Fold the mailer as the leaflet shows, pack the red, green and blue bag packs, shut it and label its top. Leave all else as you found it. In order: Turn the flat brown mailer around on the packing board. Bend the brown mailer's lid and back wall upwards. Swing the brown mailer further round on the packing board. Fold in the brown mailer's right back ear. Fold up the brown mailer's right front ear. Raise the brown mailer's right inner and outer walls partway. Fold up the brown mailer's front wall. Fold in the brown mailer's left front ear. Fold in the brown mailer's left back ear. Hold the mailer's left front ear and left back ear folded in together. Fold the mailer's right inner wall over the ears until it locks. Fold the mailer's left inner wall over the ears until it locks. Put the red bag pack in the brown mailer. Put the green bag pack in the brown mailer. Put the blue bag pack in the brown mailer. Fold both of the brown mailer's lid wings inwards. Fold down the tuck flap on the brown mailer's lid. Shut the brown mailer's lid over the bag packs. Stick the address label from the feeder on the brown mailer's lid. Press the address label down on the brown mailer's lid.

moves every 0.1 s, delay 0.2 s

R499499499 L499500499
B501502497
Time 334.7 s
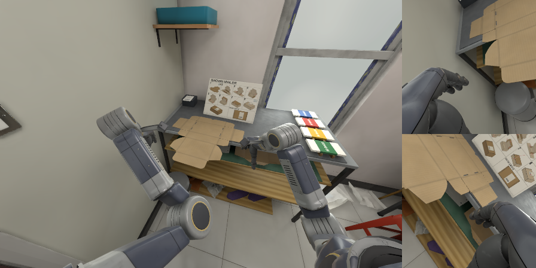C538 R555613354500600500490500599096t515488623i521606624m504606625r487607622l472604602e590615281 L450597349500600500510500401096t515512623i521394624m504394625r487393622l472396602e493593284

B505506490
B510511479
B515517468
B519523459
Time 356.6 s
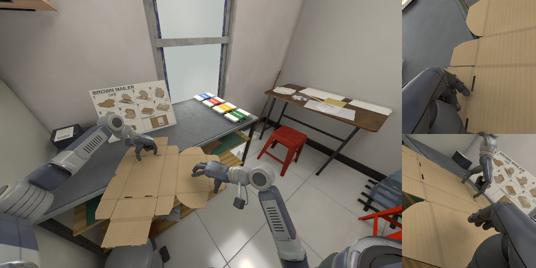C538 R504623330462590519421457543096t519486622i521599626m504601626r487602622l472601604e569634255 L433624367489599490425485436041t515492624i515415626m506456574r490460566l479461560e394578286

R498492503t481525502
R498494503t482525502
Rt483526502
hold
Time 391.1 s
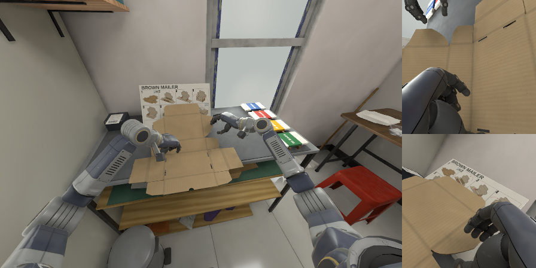C538 R523604394446576537449436558042t515518625i521575625m504575625r488576622l472577609e587610291 L470616358483597519423498436042t515492625i516415626m506456574r490460566l479461560e408600286

R505531511501502504500 L501520498
R500521510e492500506 L499520499
R499510506 L499516500
L500510499
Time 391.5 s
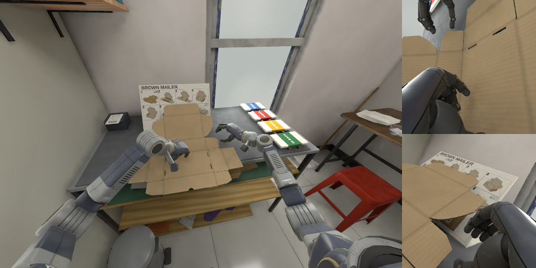C538 R528619398441570540458431558042t515518625i521575625m504575625r488576622l472577609e581615289 L475624358482596521423500436042t515492625i516415626m506456574r490460566l479461560e410605283

L499511499i500499500
Lt502498500
hold
hold
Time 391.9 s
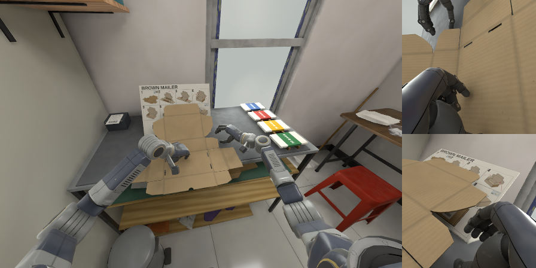C538 R528621400441570540458431558042t515518625i521575625m504575625r488576622l472577609e580614291 L475626359482596522423500436042t513493625i514416625m506456574r490460566l479461560e410605284

Lt503497500i501498500
Lt504497500i502498500
R499500501 Li502497500
Lt504496500
Lt504496500
Lt504496500
Li502498500
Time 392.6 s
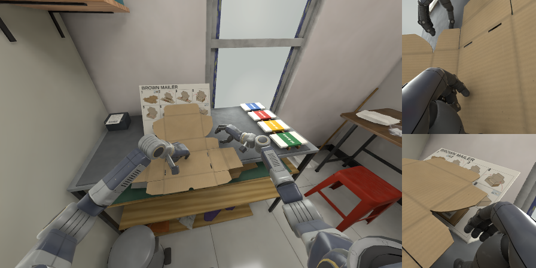C538 R528621400441570540458431558042t515518625i521575625m504575625r488576622l472577609e580614291 L475626359482596522423501436042t514493624i515415625m506456574r490460566l479461560e410605284

Lt505495501
R494499500
R485499498 Li502498501
R482495491502501503500
R488485482506502507500
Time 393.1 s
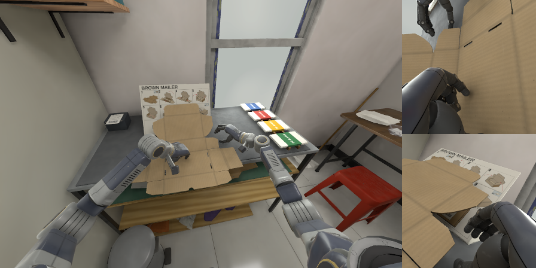C538 R525620400441570540458431558042t515518625i521575625m504575625r488576622l472577609e579614291 L475626359482596522423500436042t514493624i515415625m506456574r490460566l479461560e410605284

R493478475509502509500 Lt505494501
R491476471509502509500
R484478472507502508500e493517475 Lt505494500i501497500
R476482476504501505500
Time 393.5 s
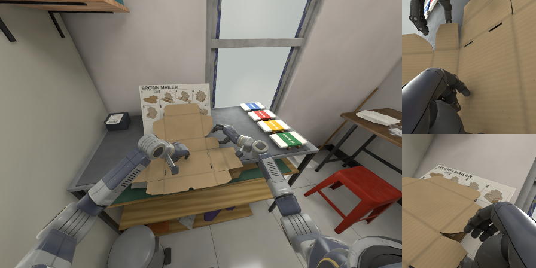C538 R520612390435558550468420551042t514518624i521575625m504575625r488576622l472577609e576623281 L475625359482596522423500436042t514493625i515415626m506456574r490460566l479461560e410605284

R467488484502500502500
R462496493501500501500t502501500
R462505502
R465514510
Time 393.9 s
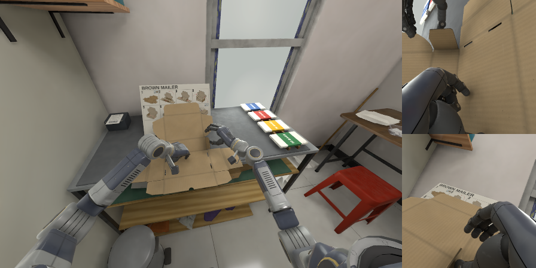C538 R507606383433552553472416548043t514518625i521575625m504575625r488576622l472577609e573626277 L475626359482596522423501436042t514492624i515414625m506456574r490460566l479461560e410605284

R472518514 Lt506494500
R480518513
R489513509
R496507504 Lt505494501
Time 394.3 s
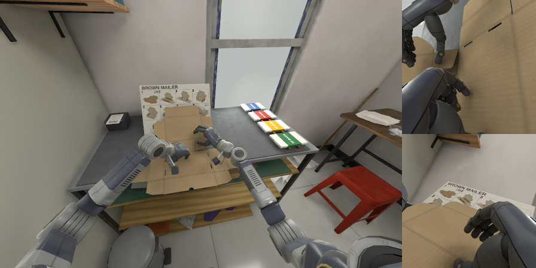C538 R495613388433552553472417548041t515519624i521575625m504575625r488576622l472577609e567626282 L475626359482596522423501436042t515492624i515414625m506456574r490460566l479461560e410605284

Lt505493501
Lt504493501
Rt500498500
R503496499t499488500i500508500m500508500r500508500l501508500
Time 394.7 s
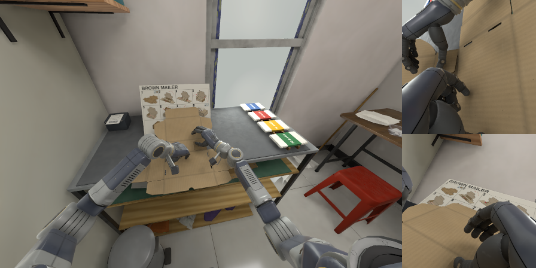C538 R494614389433552553472416548040t516521624i521575625m504575625r488576622l472577609e565626282 L475626359482596522423500436042t514492624i515414625m506456574r490460566l479461560e410605284

R508487494t499477499i500516500m500517500r500515500l500516498e513498499 Li501499501
R516476488t499467498i500522500m500521501r500517500l500521495
R524468481t500467494i500522499m500522500r500523500l499519493
R530469474501498500500t500479495m500515500l500511495
